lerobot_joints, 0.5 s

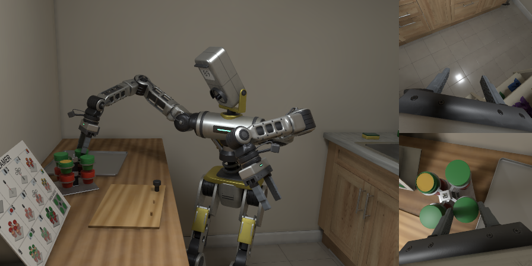R joints 9 123 -24 96 -68 58 31, 378 -569 156, 28 -19 -94, -56 -83 0, 57. L joints 116 25 -119 68 -94 99 114, 572 298 179, 11 58 -81, 98 -19 0, 72. Torso joints 363. Base. Camera 1516 439 607, -90 -36 -24, -38 92 4
{"right_j1.pos": 9.2, "right_j2.pos": 123.0, "right_j3.pos": -23.9, "right_j4.pos": 96.3, "right_j5.pos": -68.2, "right_j6.pos": 58.4, "right_j7.pos": 30.6, "right_grip.pos": 52, "left_j1.pos": 115.9, "left_j2.pos": 24.6, "left_j3.pos": -119.3, "left_j4.pos": 67.7, "left_j5.pos": -94.3, "left_j6.pos": 98.8, "left_j7.pos": 113.6, "left_grip.pos": 65, "t1.pos": 363.5, "forward.pos": 0.0, "left.pos": 0.0, "turn_left.pos": 0.0}

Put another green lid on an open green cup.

{"right_j1.pos": 9.1, "right_j2.pos": 122.9, "right_j3.pos": -24.1, "right_j4.pos": 96.4, "right_j5.pos": -68.4, "right_j6.pos": 58.1, "right_j7.pos": 30.8, "right_grip.pos": 67, "left_j1.pos": 115.9, "left_j2.pos": 24.6, "left_j3.pos": -119.3, "left_j4.pos": 67.7, "left_j5.pos": -94.3, "left_j6.pos": 98.8, "left_j7.pos": 113.6, "left_grip.pos": 65, "t1.pos": 363.5, "forward.pos": 0.0, "left.pos": 0.0, "turn_left.pos": 0.0}
